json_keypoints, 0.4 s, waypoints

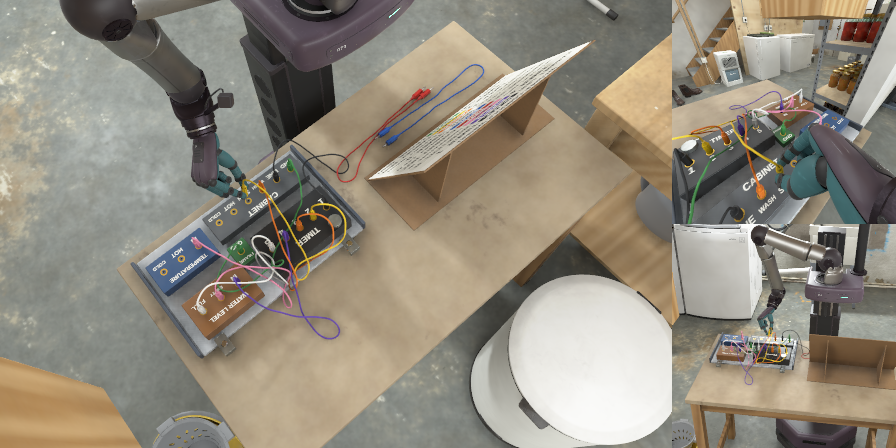R 133 -292 70, 50 30 -81, 53 -85 1, 1, tips 10 34 124, 16 56 127, 7 45 64, -10 43 57, -22 42 52. Base. Camera 698 -431 1149, -33 20 -92, 63 78 -5
{"arm": {"points": [73.8, -327.8, 167.8, 127.8, -282.8, 69.9, 138.8, -300.7, 70.0], "thumb": [10.3, 34.1, 124.5], "index": [15.9, 55.5, 126.6], "middle": [6.5, 44.8, 63.8], "ring": [-10.5, 42.7, 56.9], "little": [-22.3, 41.6, 51.9]}, "base": [0.0, 0.0, 0.000]}

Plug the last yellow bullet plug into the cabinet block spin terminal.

{"arm": {"points": [81.4, -332.6, 166.5, 132.1, -283.8, 68.8, 142.4, -300.9, 67.7], "thumb": [12.5, 45.0, 121.5], "index": [17.8, 43.6, 122.6], "middle": [6.6, 44.8, 63.9], "ring": [-10.0, 43.1, 56.4], "little": [-21.5, 41.3, 51.6]}, "base": [-0.4, -0.3, 0.000]}
